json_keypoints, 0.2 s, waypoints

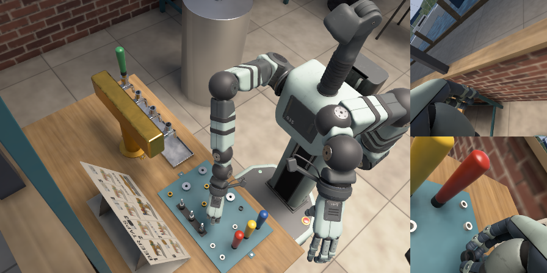R 488 29 66, 0 -1 -100, 74 67 -1, 12, tips 13 27 105, 20 52 106, 5 52 105, -8 34 52. L 498 304 542, 1 0 -100, -66 -75 0, 81, tips 13 10 103, 18 -89 104, 3 -89 105, -11 -90 102. Base. Camera 866 338 1237, -39 -43 -81, -80 60 7
{"right": {"points": [488.1, 30.3, 186.0, 476.1, 18.4, 66.2, 499.8, 39.7, 65.9], "thumb": [12.5, 27.4, 104.8], "index": [20.0, 52.1, 106.0], "middle": [5.5, 51.6, 105.2], "ring": [-8.5, 33.9, 51.7]}, "left": {"points": [497.4, 304.6, 661.8, 465.1, 266.6, 541.6, 531.6, 342.1, 542.0], "thumb": [12.6, 10.3, 103.3], "index": [17.7, -89.0, 104.3], "middle": [3.4, -89.5, 105.3], "ring": [-10.6, -90.1, 102.1]}, "base": [0.0, 0.0, 0.000]}

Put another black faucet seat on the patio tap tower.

{"right": {"points": [482.2, -0.6, 227.3, 474.1, -8.5, 107.5, 489.1, 4.7, 107.2], "thumb": [12.7, 32.8, 103.6], "index": [19.3, 48.2, 105.0], "middle": [5.4, 49.3, 104.4], "ring": [-8.5, 34.3, 50.8]}, "left": {"points": [497.2, 304.1, 661.9, 465.0, 266.2, 541.6, 531.5, 341.7, 542.1]}, "base": [0.0, -0.1, 0.000]}
